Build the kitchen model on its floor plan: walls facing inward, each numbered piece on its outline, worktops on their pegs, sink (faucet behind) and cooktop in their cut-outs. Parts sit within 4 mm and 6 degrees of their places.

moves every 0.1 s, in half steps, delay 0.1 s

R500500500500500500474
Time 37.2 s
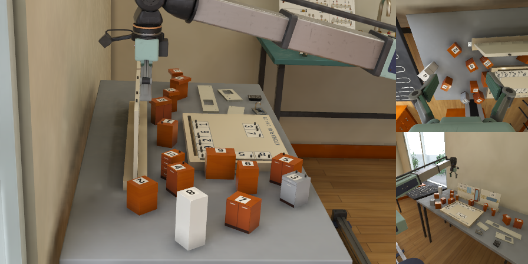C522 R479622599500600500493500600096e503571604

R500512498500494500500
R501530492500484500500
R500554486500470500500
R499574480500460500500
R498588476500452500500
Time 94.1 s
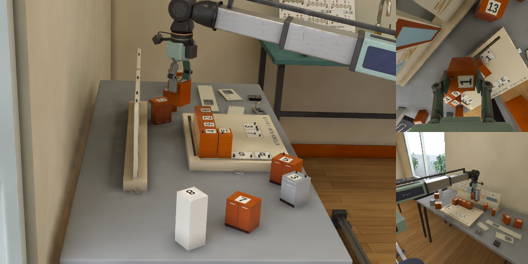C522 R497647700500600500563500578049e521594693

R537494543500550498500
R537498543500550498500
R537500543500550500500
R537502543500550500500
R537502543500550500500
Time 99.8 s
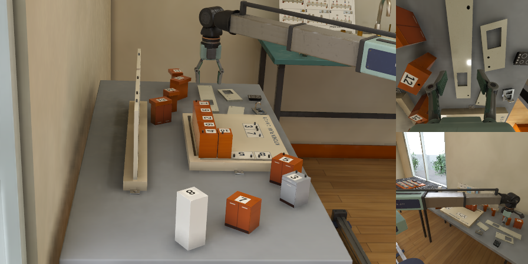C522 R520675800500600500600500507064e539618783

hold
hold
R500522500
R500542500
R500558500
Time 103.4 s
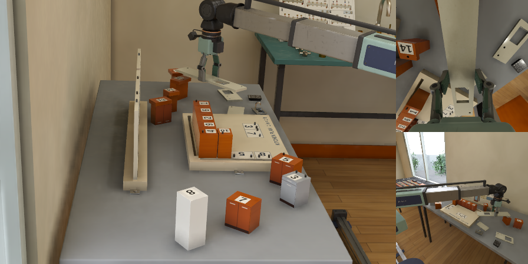C522 R519662773500600500569500573053e540607760

R496492434500446500500
R498492434500446500500
R498492434500448500500
R498490434500448500500
R496490434500448500500
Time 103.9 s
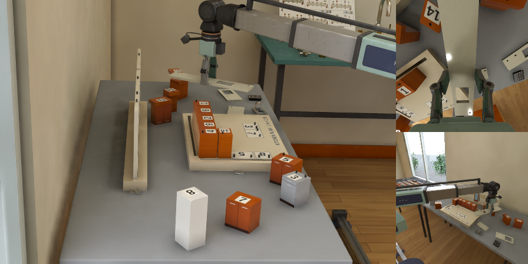C522 R519661760500600500538500592053e540606748

R498490434498448500500
R496490434498448500500
R498490434500448500500
R498490434500448500500
R498490434500448500500
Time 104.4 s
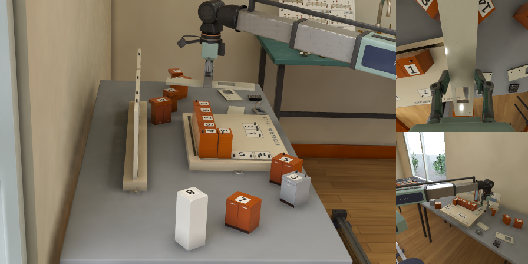C522 R518659746500600500500500600053e540604734

R498492434500448500500
R498492434500446500500
R498492434500446500500
R499492436500448500500
R496492434500448500500
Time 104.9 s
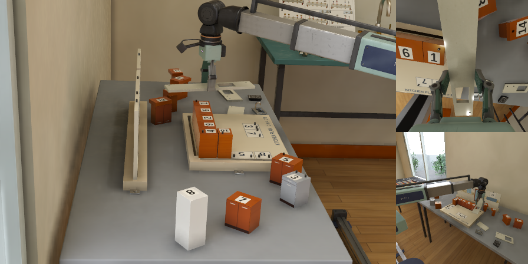C522 R518657734500600500468500595053e540603724

R496492434500448500500
R496492434498448500500
R498492434498448500500
R499492436500448500500
R498492434500448500500
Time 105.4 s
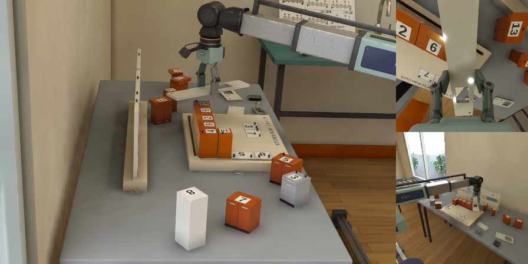C522 R518656720500600500434500575053e541601711

R498492434500448500500
R498492434500446500500
R498492434500446500500
R498492434500448500500
R496492434500448500500
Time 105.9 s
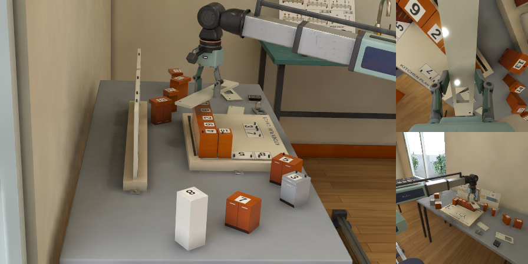C522 R517655707500600500411500546053e541600699

R496492434500448500500
R496492434498448500500
R498492434498448500500
R499494436500448500500
R499504441500452500500
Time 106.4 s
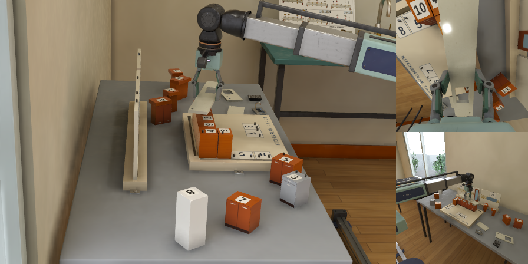C522 R517653694500600500401500512053e541599688

R499518450500460500500
R499536466500472500500
R499546480
R501538492500492500500
R499522496
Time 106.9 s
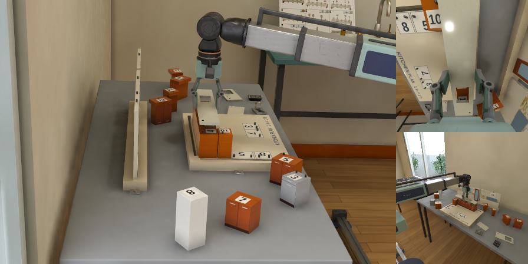C522 R517658688500600500400500494053e541603682

hold
hold
hold
R500506500
R502512500498500500500
R500516500
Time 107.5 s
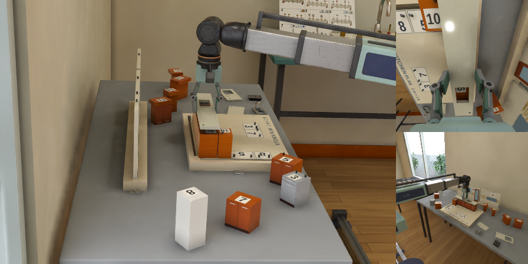C522 R516661687500600500400500493053e541606682

R500516500
R498516500
R498514500
R500510500
R500506500
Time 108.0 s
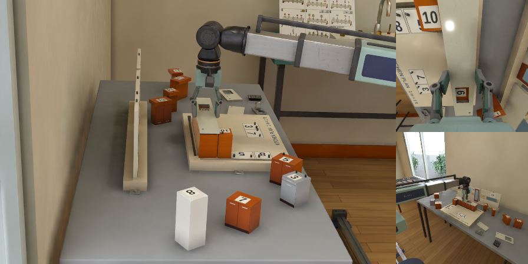C522 R516664687500600499400500493053e541608682

hold
hold
R500504498500500500510
hold
hold
hold
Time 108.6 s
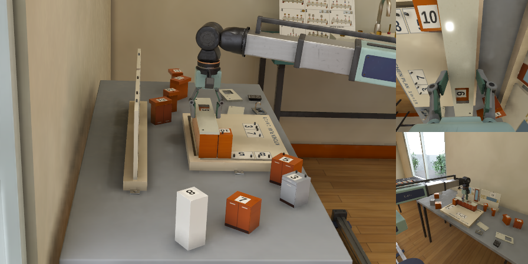C522 R516665687500600500400500492063e541609682

hold
hold
R504476497
R509456493500496500500
R526448474500488500500
R548458453500478500506
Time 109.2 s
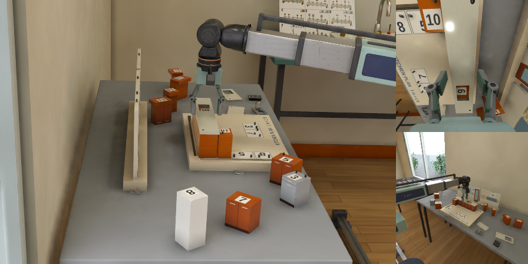C522 R517661686500600500400500492064e541607681

R572474429500468500500
R588488412500460500500
R599496402500454500500
R602500398500452500500
R604502396500452500500
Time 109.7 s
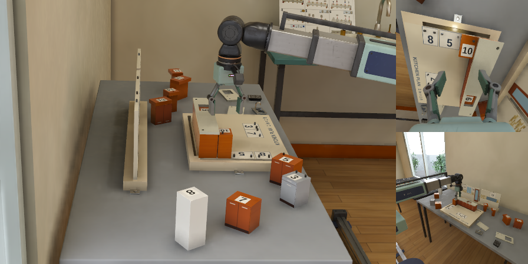C522 R534657669500600500406500465070e559603666

R606502395500452500500
R606502395500452498500
R606502395500450498500
R604502398500452498500
R602504398498452500500
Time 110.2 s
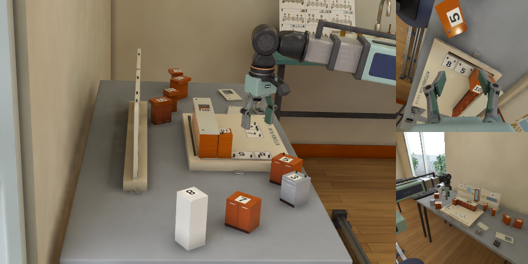C522 R553657651500600501421500439070e575603652

R593510407498456500500
R579518422498462500500
R557532445500474500500
R535540466500484500500
R518534483
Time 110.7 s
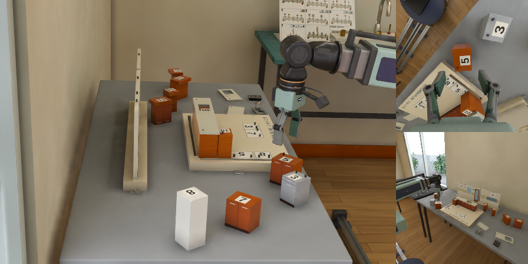C522 R569661635500600501440500420070e594607637

hold
hold
hold
hold
R500522498
R500544498
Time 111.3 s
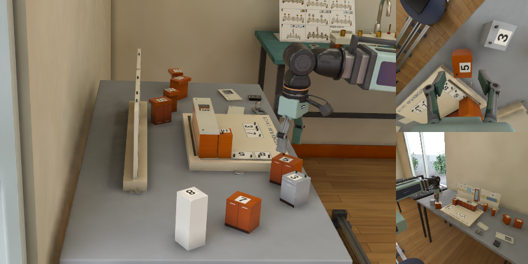C522 R570664634500600500441500419070e595609637

R500562498
R500566498
R500558500
R500546500
R500528500
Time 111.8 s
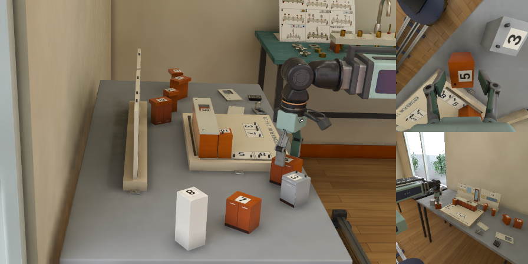C522 R570674633500600500441500419070e595617636

hold
hold
R500500500500500500460
R500500500500500500460
R500500500500500500460
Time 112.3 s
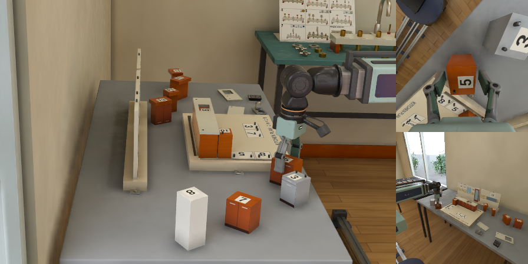C522 R570678633500600500441500419070e595620636

hold
R500500500500500500460
R500500500500500500490
R500500500500500500490
R500500500500500500490
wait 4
R498472500500502500500
R498444502500506500500
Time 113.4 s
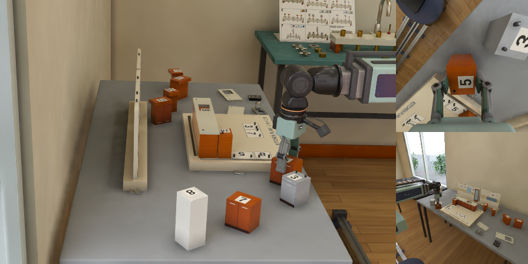C522 R570678633500600500441500419049e595620636

R493432509500518500500
R490436514500532500500
R485450518500544498500
R483462519500550500500
R481474521500552500500
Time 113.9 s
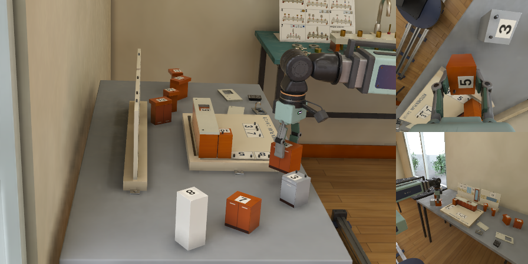C522 R568666635500600500428500431049e593611638

R481480521500552500500
R481486521500552500500
R481490521500554500500
R481492521500554500500
R481492523500554500500
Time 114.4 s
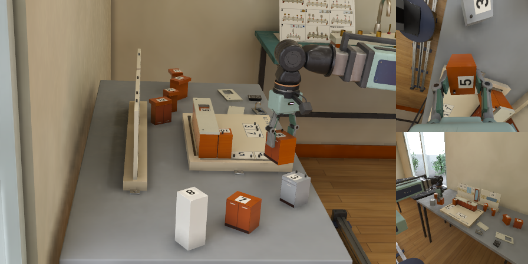C522 R565663640500600500408500461049e589608642

R481492521500552500500
R481492521500552500500
R481492521500552500500
R481492521500552500500
R481492521500552500500
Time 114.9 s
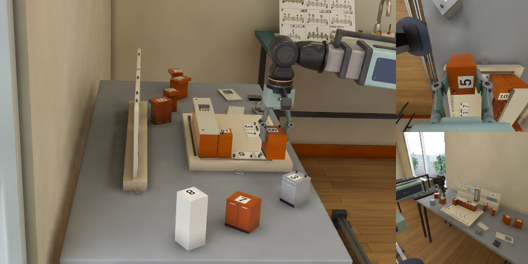C522 R561661643500600500400500492049e586607644

R481492521500554500500
R481492521500554500500
R481492523500554500500
R481492523500552500500
R481492521500552500500
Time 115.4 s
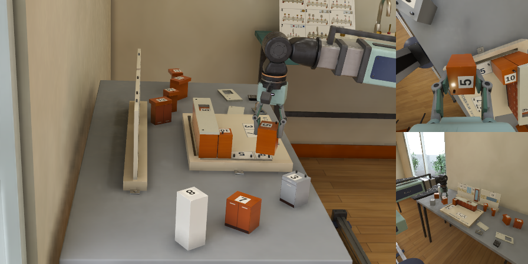C522 R557660648500600500404500528049e582606648

R481492521500552500500
R481492521500552500500
R481492521500552500500
R481492521500554500500
R481494521500554500500
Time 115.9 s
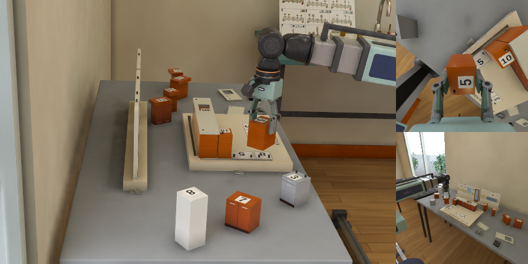C522 R554658652500600500420500560049e578605651

R481494521502554500500
R481492521502552500500
R481492521500552500500
R481492523500552500500
R481492523500552500500
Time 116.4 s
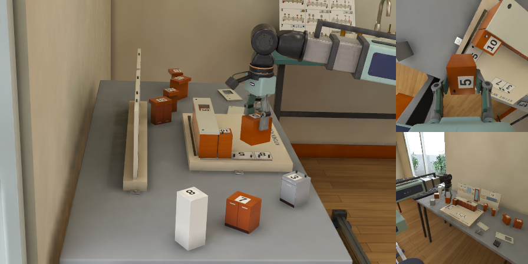C522 R550657656500600500447500585049e575603655

R481492521500552500500
R481494521500552500500
R483504519500548500500
R484518516500540500500
R490534512500528500500
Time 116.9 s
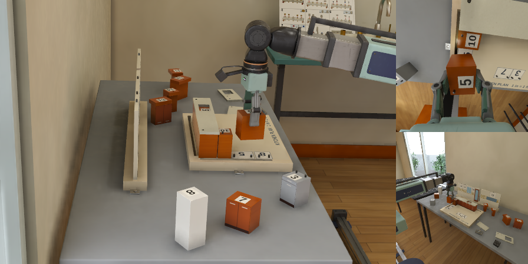C522 R546656660500600500480500598049e571602658

R493546507500516500500
R498538502
hold
hold
R500502500
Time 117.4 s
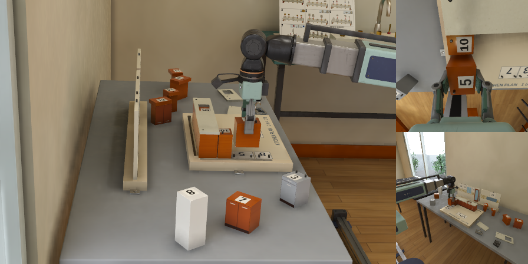C522 R545663662500600500492500600049e569608659

hold
hold
R492518499
R486536498
R486542498
R490534499
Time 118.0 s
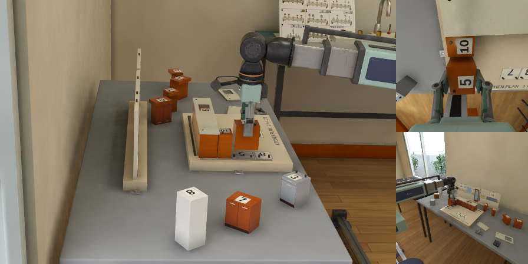C522 R544665662500600500492500600049e569610659

R496524499
R498518500
R500514500
hold
hold
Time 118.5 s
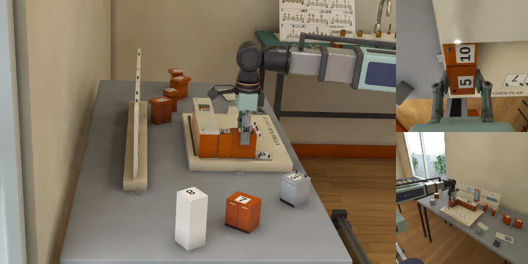C522 R543671661500600500492500600049e567615659

hold
R500502500500502500510
hold
hold
hold
hold
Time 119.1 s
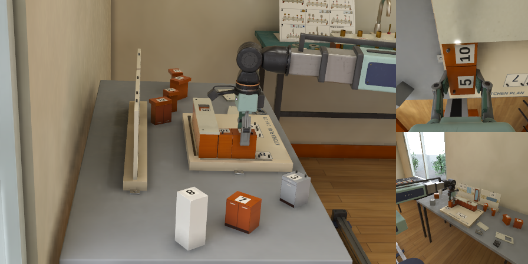C522 R543671661500600500493500600049e567615659

hold
hold
hold
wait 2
R500474500
R500446498
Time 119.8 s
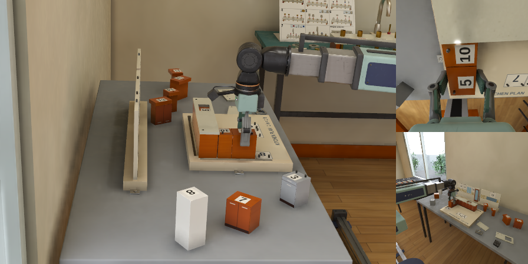C522 R543671661500600500493500600059e567615659

R501426490500502500500
R498424476500504500500
R496442446500510500500
R496462416500518500511
R493480388500524500500
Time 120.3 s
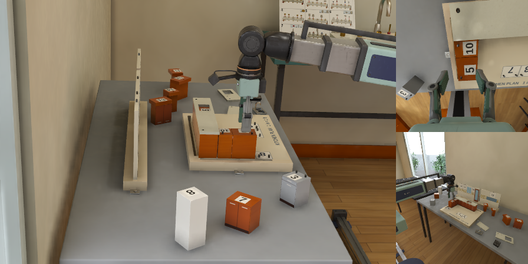C522 R542659657500600500496500600059e567605656

R493490372500528500500
R492498362500530500500
R491500360500530500500
R491502358498530500500
R493500357498530500500
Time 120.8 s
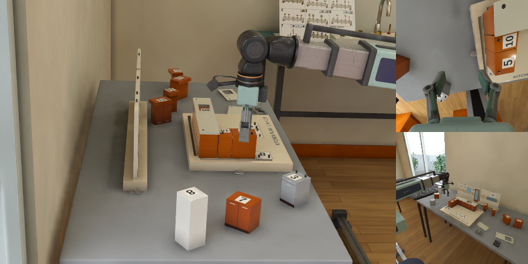C522 R541657628500600501517499599070e565603631

R493500357498530500500
R493500357498530500500
R491502358498530500500
R491502358498530500500
R491500358500530500500
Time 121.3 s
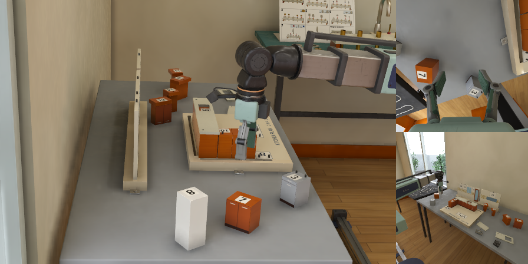C522 R539657603500600500535500594070e563603613

R494502361500530500500
R493510374500528500500
R494520394498524500500
R495532426498516500500
R497538456
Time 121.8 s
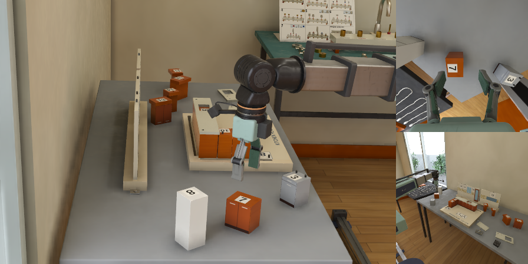C522 R538659578500600501552499585070e561604590

R499532478
hold
hold
hold
hold
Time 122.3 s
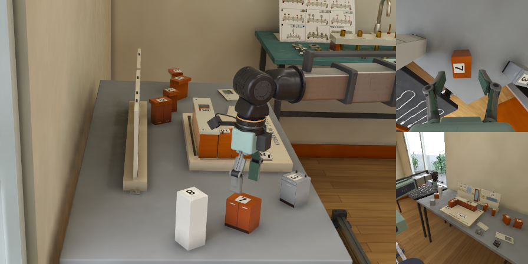C522 R538664574500600500554500584070e560608585

R500524500
R502546498500502500500
R502562498
R502564498
R500556500
R500546500
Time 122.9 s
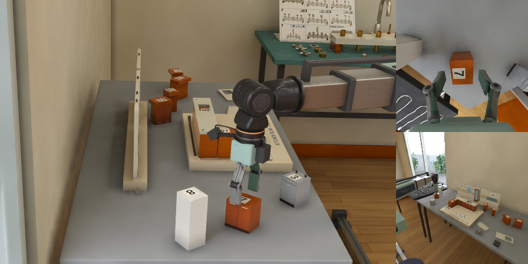C522 R538672574500600500555500584070e560615585

R500528500
R500516500
hold
R500502500500500500460
R500500500500500500460
